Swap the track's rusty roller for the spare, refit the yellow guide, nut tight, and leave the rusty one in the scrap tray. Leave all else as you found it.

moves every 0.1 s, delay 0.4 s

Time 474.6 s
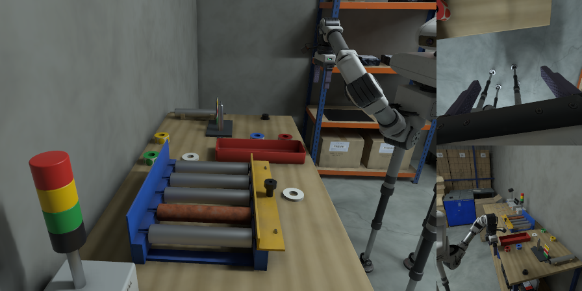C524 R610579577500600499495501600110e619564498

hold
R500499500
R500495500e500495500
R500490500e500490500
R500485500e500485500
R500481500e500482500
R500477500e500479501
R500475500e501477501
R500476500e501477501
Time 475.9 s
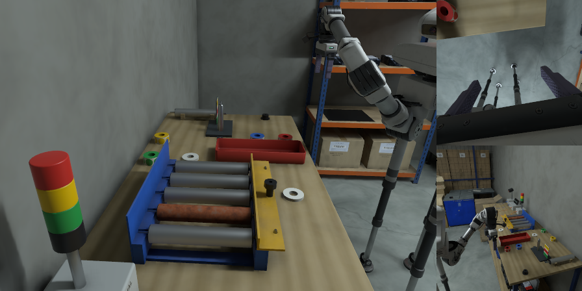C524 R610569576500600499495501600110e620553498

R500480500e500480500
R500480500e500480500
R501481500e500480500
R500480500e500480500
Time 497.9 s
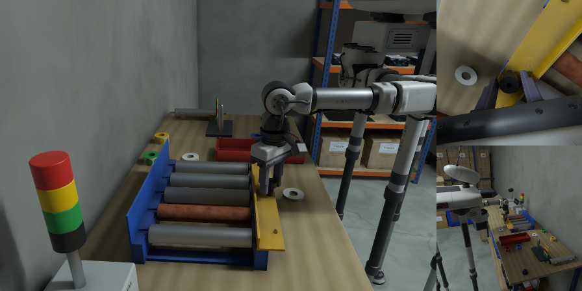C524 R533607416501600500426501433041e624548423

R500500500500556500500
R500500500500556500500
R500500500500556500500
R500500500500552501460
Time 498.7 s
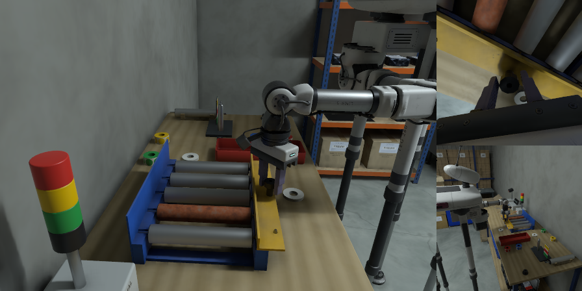C524 R533607416500600500449500586041e624551423

R500500500500446500500
R500500500500444500500
R500500500500444499500e498498500
R500500500501443499500
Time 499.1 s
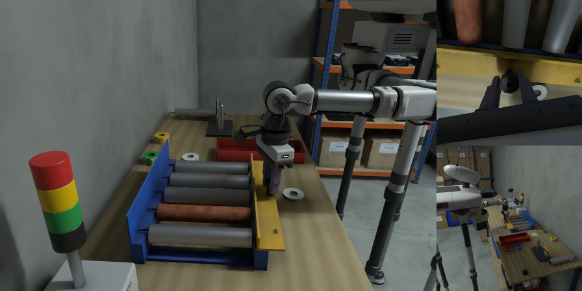C524 R533607416499600499466500594030e624551423

R500500500501443500500
R500500500500444500500
R500500500500444499500
R500500500500444499500
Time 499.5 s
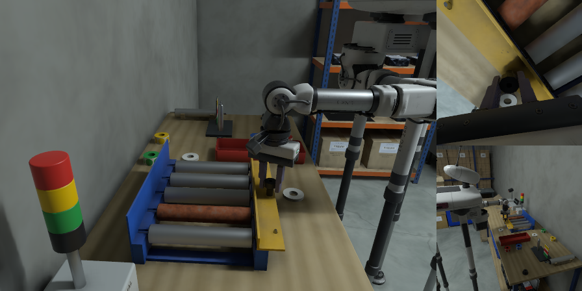C524 R533606416500600499408501540030e624550423

R500500500500444500500
R500500500500444500500e500499500
R500500500500444500500
R500500500501444500500
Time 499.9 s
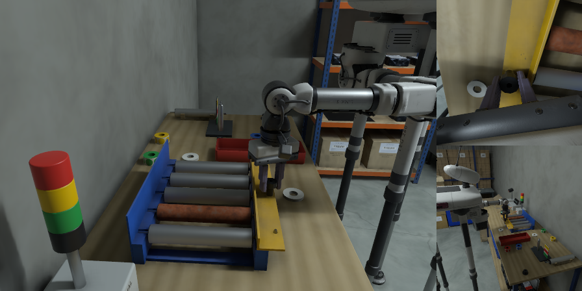C524 R533606416501600500409500459030e624549423

R500500500501444500500
R500500500500443500500
R500500500500443500500
R500500500501444500500
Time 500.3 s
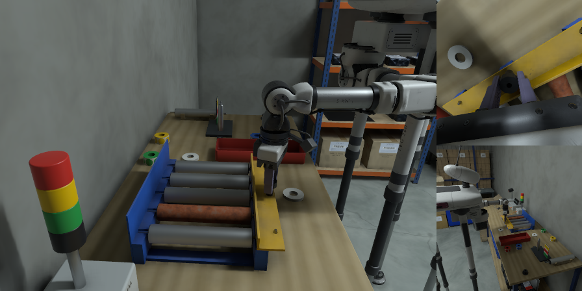C524 R533606416500600500469500405030e624547423

R500500500501444500500
R500500500500444500500
R500500500500444500500
R500500500500444500500
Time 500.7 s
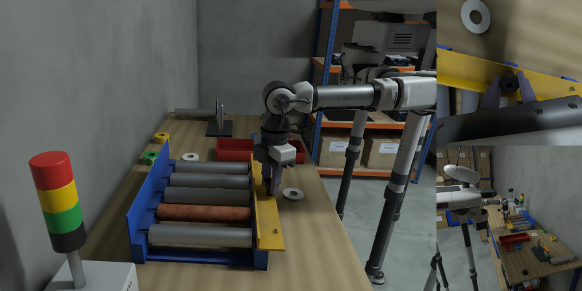C524 R533606416500600500550500414030e624544423

R500500500500444500500e500495501
R500500500500444500500
R500500500500444500500
R500500500500444500500
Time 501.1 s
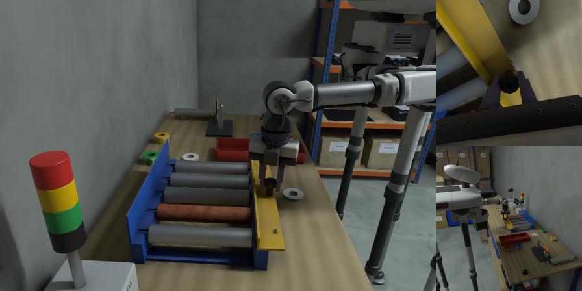C524 R533606416500600501598500479030e624541424

R500500500500443500500
R500500500500447500510
R500500500500465500500
R500500500500485500500
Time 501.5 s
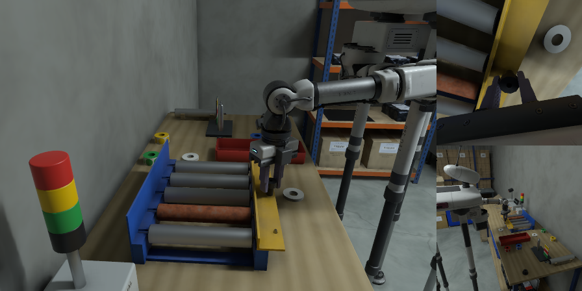C524 R533606416499600500582501558030e624538424

hold
hold
R500500500500500500500
hold
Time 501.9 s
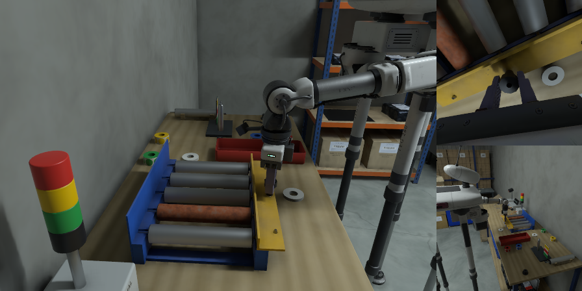C524 R533606416499600499524501597030e623534425

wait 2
R500500500500523500500
R500500500500546500500
R500500500500555500500e502513497
R500500500500556500500
R500500500500556500500
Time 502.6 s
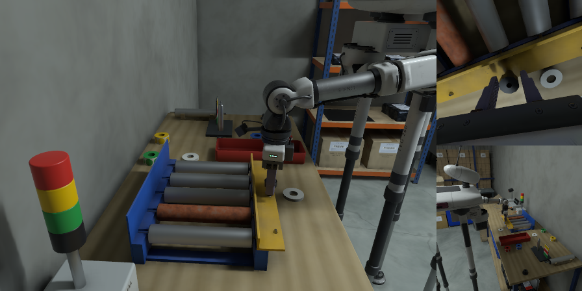C524 R533606416499600499521501598040e623533426

R500500500500556500500
R500500500500556500500
R500500500500557500500
R500500500500557500500
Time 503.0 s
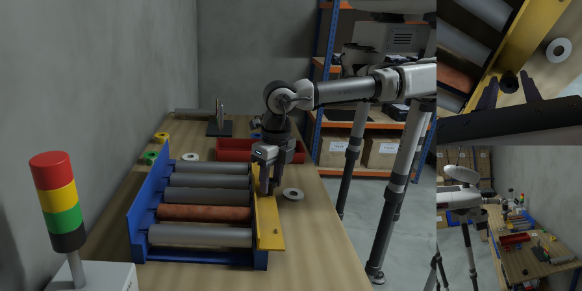C524 R533606416499600500575501566040e624538424

R500500500500556501500
R500500500500556501500
R500500500500556500500
R500500500500556500500
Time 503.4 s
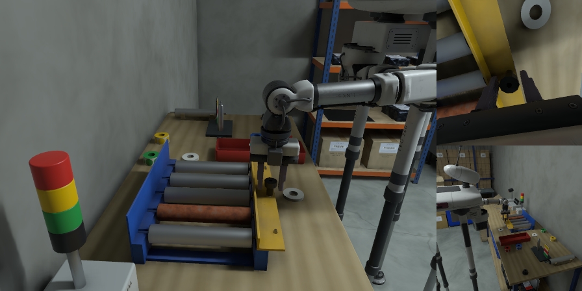C524 R533606416500600501598500478040e624541424

R500500500500556500500e500508499
R500500500500556500500
R500500500500556500500
R500500500500556501500
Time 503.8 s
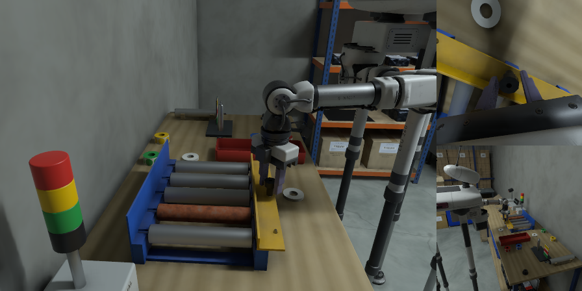C524 R533606416500600501549501413040e624544423

R500500500500556501500
R500500500500556500500
R500500500500556500500
R500501500500556500500
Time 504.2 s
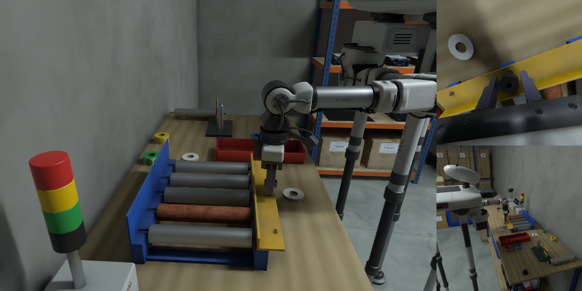C524 R533606416501600500469501405040e623547423

R500501500500556500500
R500500500500556500500
R500500500500556500500
R500500500500556500500
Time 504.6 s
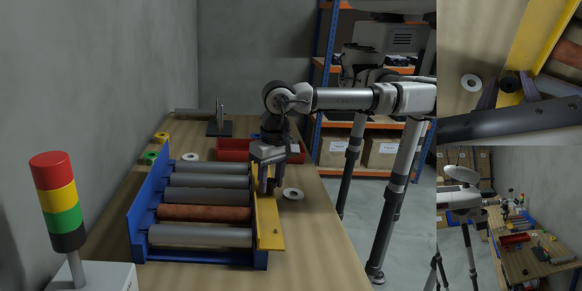C524 R533606416501600500414501450040e624549423

R500500500500556501500
R500500500500556501500
R500500500500553500460
R500500500499535500500
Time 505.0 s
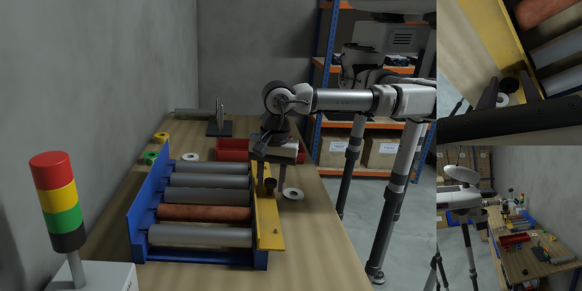C524 R533606416501600500408501540040e624550423

R500500500500511500500
R500500500500481500500e501502500
R500500500500457500500
R500500500500446500500
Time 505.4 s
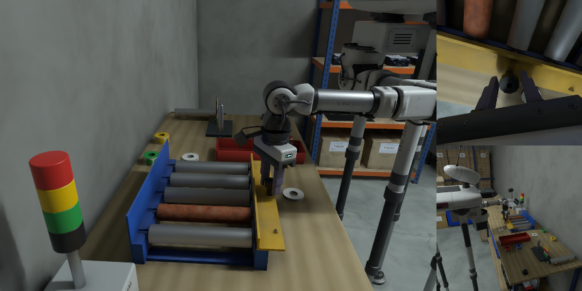C524 R533606416500600500466500594040e624551423

R500500500500444500500
R500500500500444500500
R500500500500444499500
R500500500500444499500
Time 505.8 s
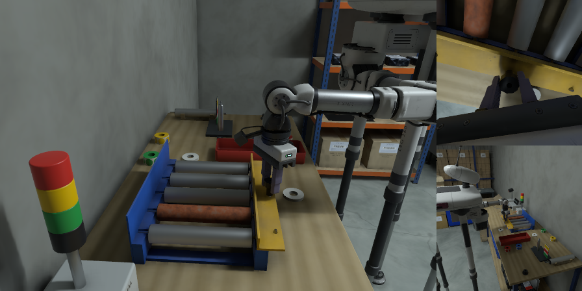C524 R533606416500600499449500586030e624552423

R500500500500443500500e499499500
R500500500500443500500
R500500500500444500500
R500500500500444500500
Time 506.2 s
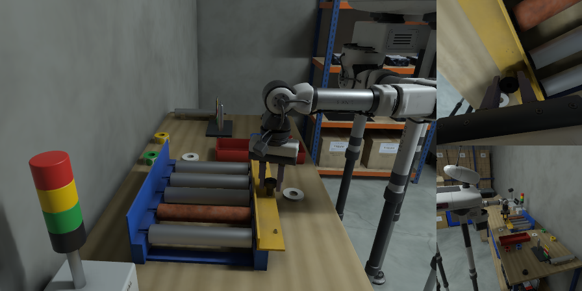C524 R533606416500600499402500520030e624550423

R500500500501444500500
R500500500501444500500
R500500500500444499500
R500500500500444499500
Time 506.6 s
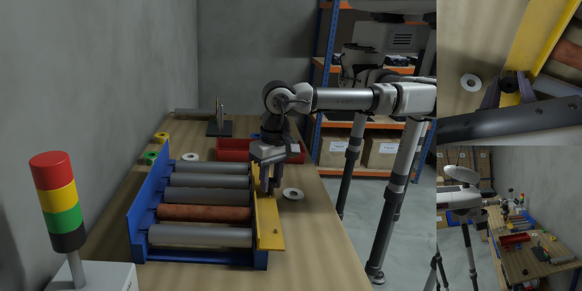C524 R533606416500600500420500441030e624549423

R500500500501444500500e499498500
R500500500501444500500
R500500500501443500500
R500499500501443500500
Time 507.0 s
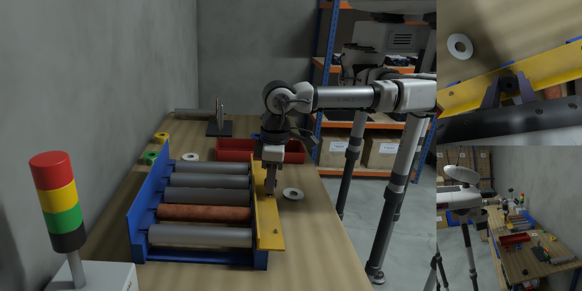C524 R533606416500600500490500401030e624546423

R500499500500444500500
R500499500500444500500
R500499500500444500500
R500499500500444500500
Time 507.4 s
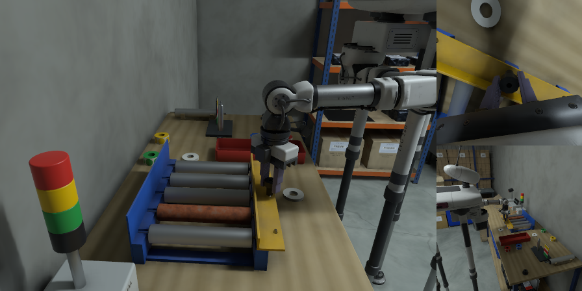C524 R533606416500600500567500426030e624544423

R500499500500444500500e500495501
R500499500500444500500
R500499500500444500500
R500499500500444500500
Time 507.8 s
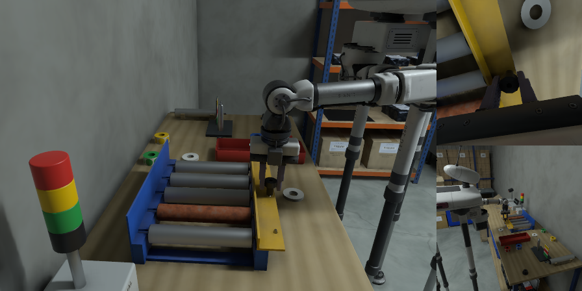C524 R533606416500600500600500499030e624540424

R500499500500447500510
R500499500500465500500
R500499500500485500500
R500499500500496500500
